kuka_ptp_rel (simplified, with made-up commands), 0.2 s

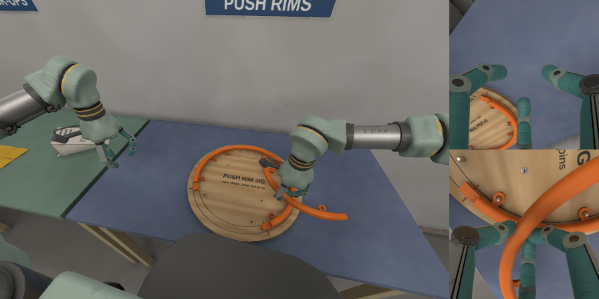R joints 100 26 -109 112 -112 88 -86, 440 -91 92, -1 0 -100, 80 -60 -1, 12, tips 0 -18 145, 5 10 141, -5 10 142. L joints 87 79 -73 113 -132 131 70, 381 440 188, -1 0 -100, 14 99 0, 48, tips 0 32 147, 28 -16 147, -27 -16 147. Torso joints 310. Base. Camera 105 23 570, 70 18 -69, 25 -97 0

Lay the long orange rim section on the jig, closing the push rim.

R: PTP_REL {A1 -1.12, A2 -7.66, A3 1.39, A4 -0.12, A5 -0.22, A6 0.07, A7 2.85}
R: GRIP(14.6)
L: GRIP(48.0)
